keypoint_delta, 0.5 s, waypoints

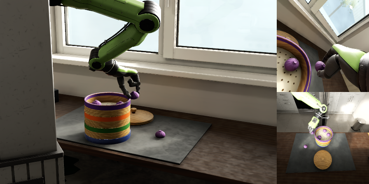R -17 448 1553, 36 93 -5, 75 -25 61, 19, tips 15 22 124, 15 69 126, 6 44 66, -10 41 59. Camera 668, 0 28 96, 100 -1 0

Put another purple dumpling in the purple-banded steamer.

R443524499458505499437522480t500505499i501494499r500500500
